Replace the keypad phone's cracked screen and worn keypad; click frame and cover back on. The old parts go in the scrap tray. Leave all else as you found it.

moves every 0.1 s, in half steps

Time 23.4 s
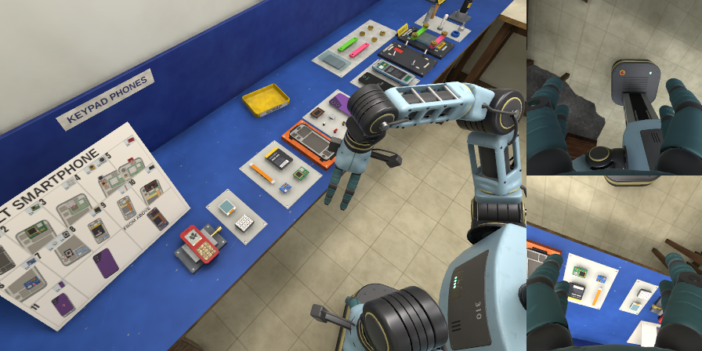C557 R550648347500600500464500407112t519434631i519566631m481566631r481434631e621611367 L542649262500600500536500593112t519566631i519434631m481434631r481566631e569618195

R503500499 L503500499
hold
hold
R502498501 L502498501
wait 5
R502500501500498500500t500501500i500499500m500499500r500501500
R502504505500492500500t500512500i500488500m500488500r500512500
R503508513500482500500
R502514521500462500500t500511500i500489500m500489500r500511500
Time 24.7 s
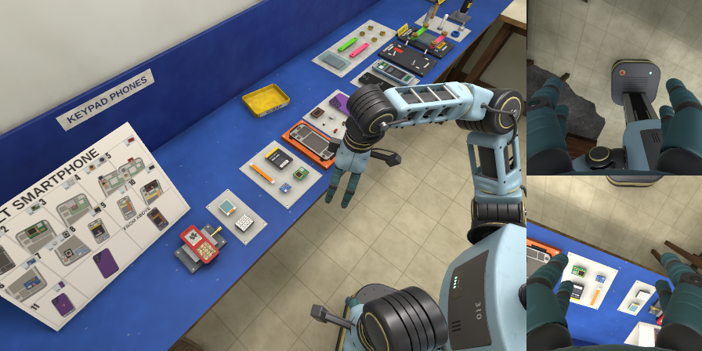C557 R550649347500600500469500405098t519443632i519558632m481558632r481442632e621611367 L542649262500600500536500593112t519566631i519434631m481434631r481566631e569618195

R502520530500442500500t500510499i500490499m500490499r500510499
R502528539500424500500t500511498i500490499m500490499r500510499
R501534546500414500500t500511494i500489496m500489496r500511496
R501536550499410502500t500514486i500488489m500488489r500512489
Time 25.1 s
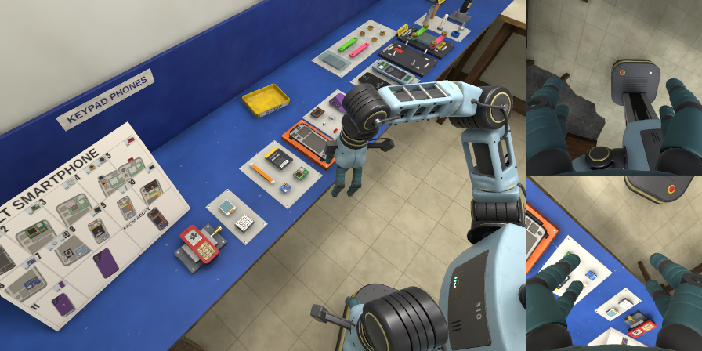C557 R550653354501600500511500401074t519456629i519546631m481546631r481454631e621616374 L542649262500600500536500593112t519566631i519434631m481434631r481566631e569618195

R501538555499408502500t500516483i500483482m500483482r500517482
R502540557502406501500t500513486i500485484m500485484r500515484e505532539
R502540557502406501500t500504496i500492492m500492492r500508492e505530534
R501540555502406501500t500506497i500490496m500490496r500510496
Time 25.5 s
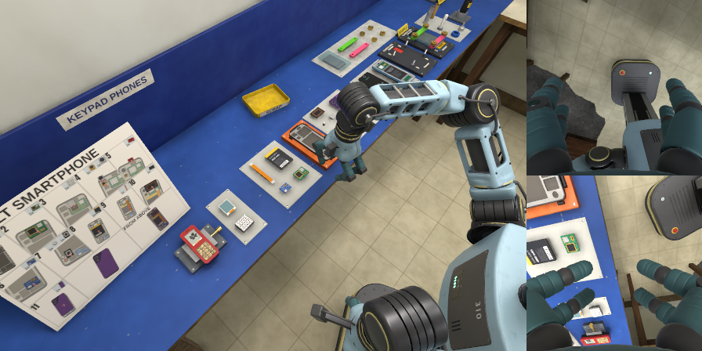C557 R549660363500600499558499419042t519472613i519530615m481530615r481470615e622622382 L542649263500600500536500593112t519566631i519434631m481434631r481566631e569618195

R501538555500406500500t500502498i500498497m500498497r500502497
R501538555500406500500t500509495i500487494m500487494r500513494
R502538553502408501500t500516490i500476483m500476483r500524483
R501534546502414501500t500502498i500498498m500498498r500502498
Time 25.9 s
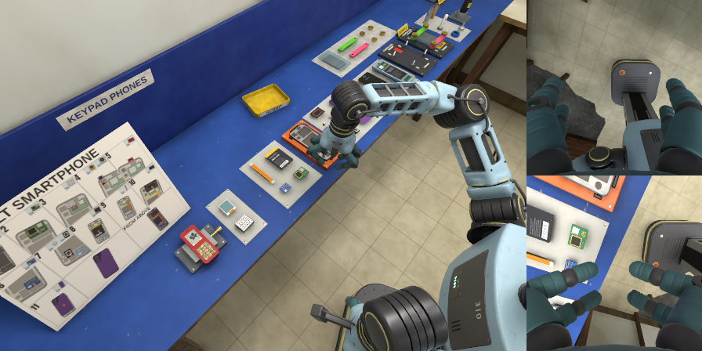C557 R549668374500600499596500472021t519480609i519518609m481518609r481482609e623628388 L542649263500600500536500593112t519566631i519434631m481434631r481566631e569618195

R501528538502424501500t500493502i500509502m500509502r500491502
R501520530502442501500
R502514521502462501500
R503508513500480500500
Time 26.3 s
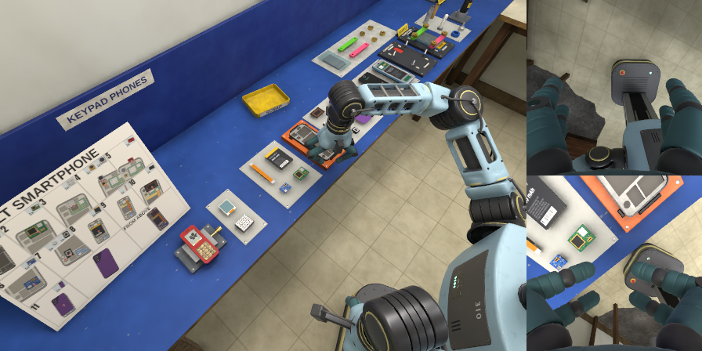C557 R549673381500600500599500511035t519474611i519525611m481525611r481475611e624633391 L542649263500600500536500593112t519566631i519434631m481434631r481566631e569618195

hold
hold
hold
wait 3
R504498497
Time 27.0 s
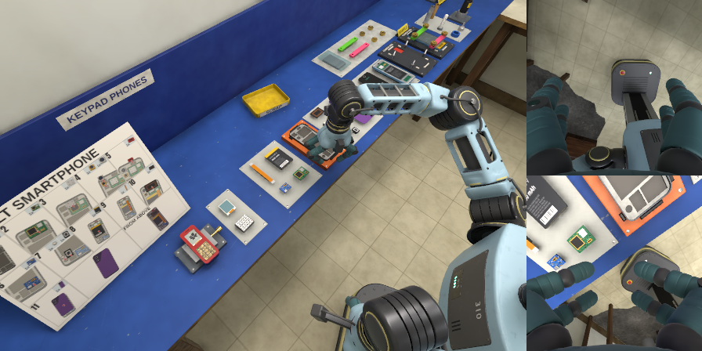C557 R549673381500600500599500515037t519474611i519526611m481526611r481474611e624633391 L542649263500600500536500593112t519566631i519434631m481434631r481566631e569618195

hold
hold
hold
hold
B503498507
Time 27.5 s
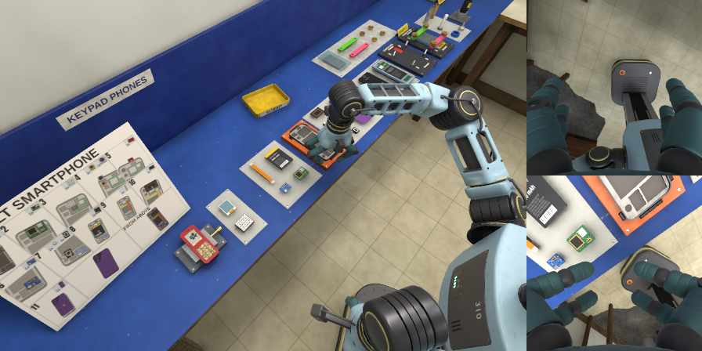C557 R549673381500600500599500515037t519474611i519526611m481526611r481474611e624633391 L542649263500600500536500593112t519566631i519434631m481434631r481566631e569618195

B509496518
B516493531
B522490543
B527488553
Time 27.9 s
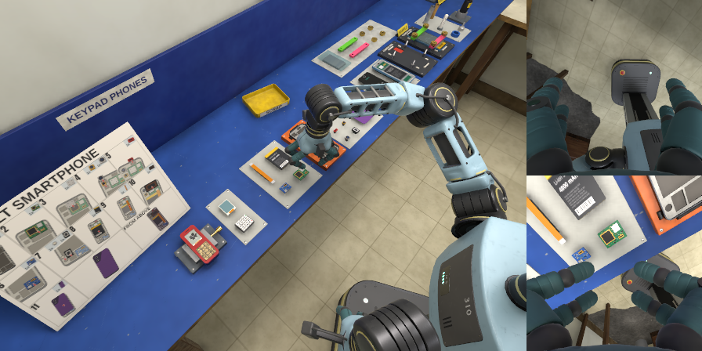C557 R533673376500600500597500525037t519474611i519526611m481526611r481474611e609633394 L538649258500600500526500597112t519566631i519434631m481434631r481566631e572618194

B532486562
B535485568
R501498498 B538484573
B539484576
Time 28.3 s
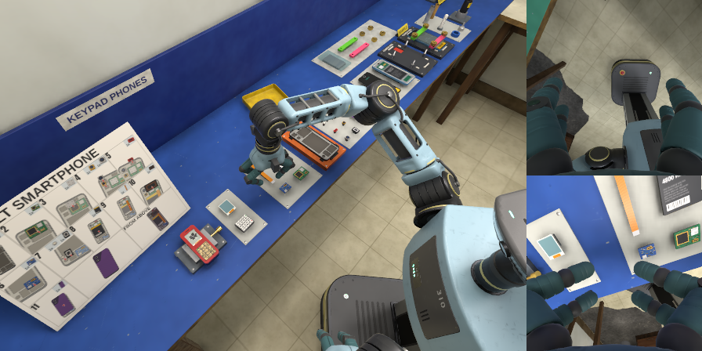C557 R505673364500600500591500542037t519474611i519526611m481526611r481474611e574633395 L532649249500600500508500600112t519566631i519434631m481434631r481566631e578618192

B539484576
B537485573
B535485568
B531486562
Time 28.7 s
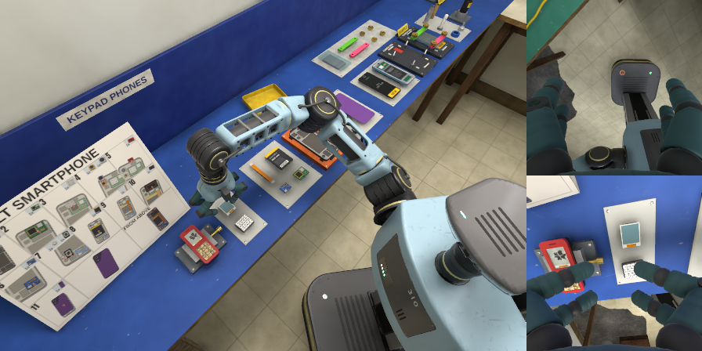C557 R476673343500600500579500561037t519474611i519526611m481526611r481474611e536633388 L527649236500600500486500599112t519566631i519434631m481434631r481566631e585618191

B527488553
B522491542
B516493531
B509496519
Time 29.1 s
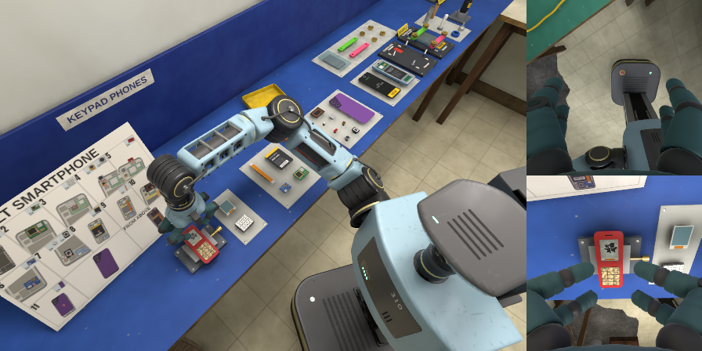C557 R459673326501600500569500572037t519474611i519526611m481526611r481474611e514633380 L526649228500600500472500596112t519566631i519434631m481434631r481566631e589618191

hold
hold
hold
hold
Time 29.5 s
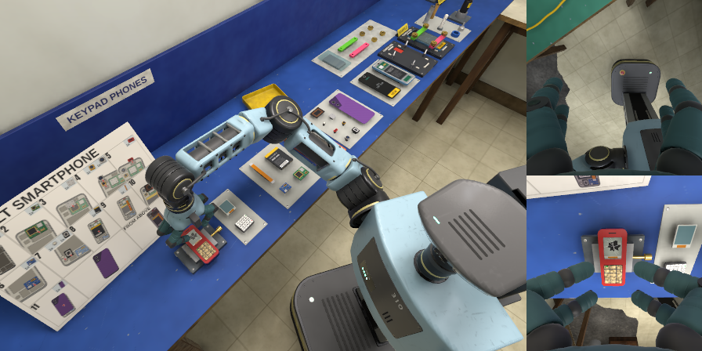C557 R460673325500600500569500572037t519474611i519526611m481526611r481474611e512633379 L527649227500600500471500596112t519566631i519434631m481434631r481566631e589618191

hold
hold
hold
hold
R502500501 L502498501
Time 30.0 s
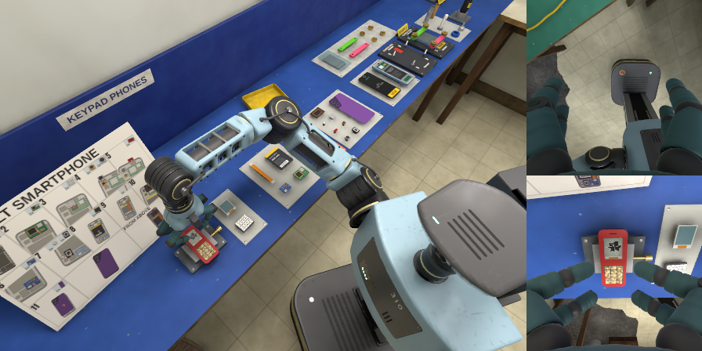C557 R459673325500600500569500572037t519474611i519526611m481526611r481474611e512633379 L526649227500600500471500596112t519566631i519434631m481434631r481566631e589618191

Re498496499 L502492501e497494501
Re497492501 L502486501e497486501
Re496486503 L502478501e498478499
Re495482504 L503472499e498470499
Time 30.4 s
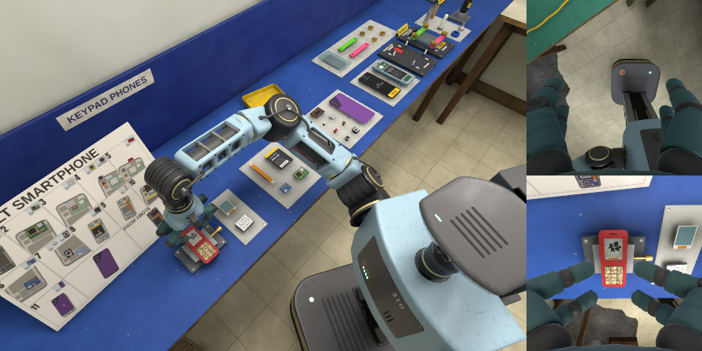C557 R459673325500600500569500572037t519474611i519526611m481526611r481474611e512632379 L526647227500600500471500596112t519566631i519434631m481434631r481566631e589616191

Re496476507 L503464499e498464499
R502502501e496474507 L503460499e498460499
Re496470507 L502456501e497456501
Re495470506 L502452501e497454501
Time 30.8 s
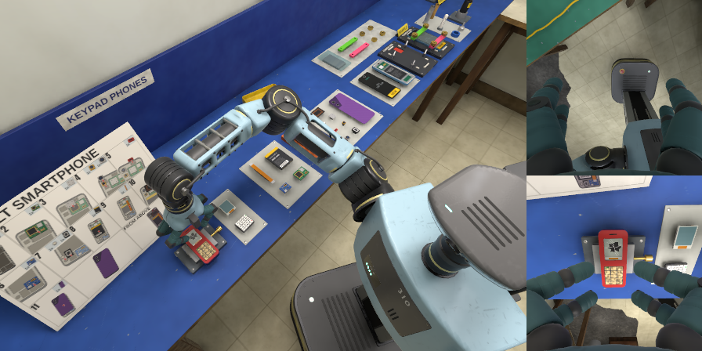C557 R459673325500600500569500572037t519474611i519526611m481526611r481474611e511627381 L526639227500600500471500596112t519566631i519434631m481434631r481566631e589609191

Re495468506 L502450501e497452501
Re495468506 L502450501e497450501
Re493468505 L502450501e497450501
Re494468504 L502452501e498450499
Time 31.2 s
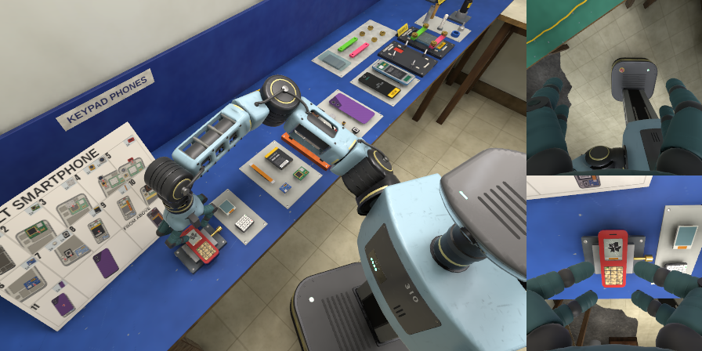C557 R459673325500600500569500572037t519474611i519526611m481526611r481474611e510621382 L526629227500600500471500596112t519566631i519434631m481434631r481566631e589600191

R503498499e494468504 L503454499e498452499
Re495470502 L503458499e498456499
Re496474500 L503462499e499462502
Re496478500 L502468501e497468501
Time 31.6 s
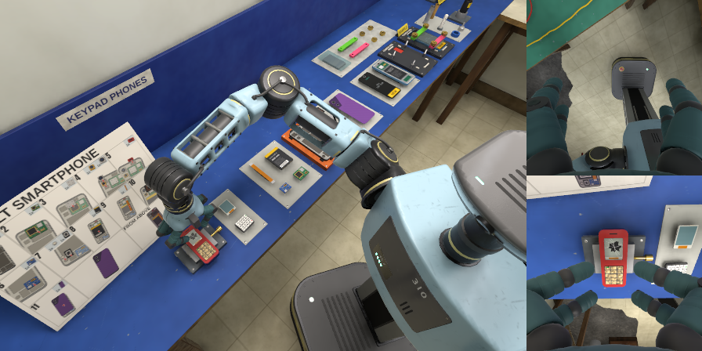C557 R459673325500600500569500572037t519474611i519526611m481526611r481474611e510615383 L526622227500600500471500596112t519566631i519434631m481434631r481566631e589592191

R502498501e496482500 L502474501e497474501
Re498488499 L502480501e497482501
Le497490501
hold
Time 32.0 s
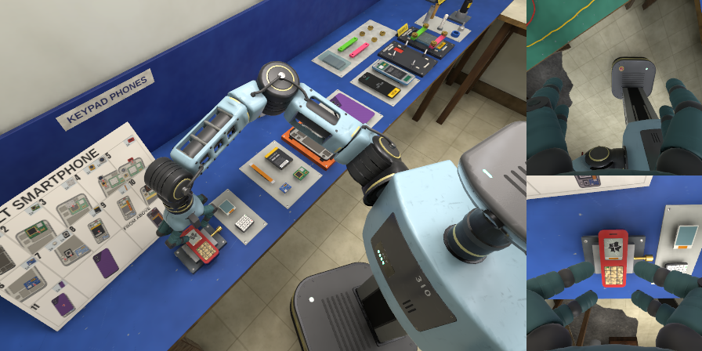C557 R459673325500600500569500572037t519474611i519526611m481526611r481474611e509613383 L526619227500600500471500596112t519566631i519434631m481434631r481566631e589588191

hold
hold
R511510492
R517526484
R517554484
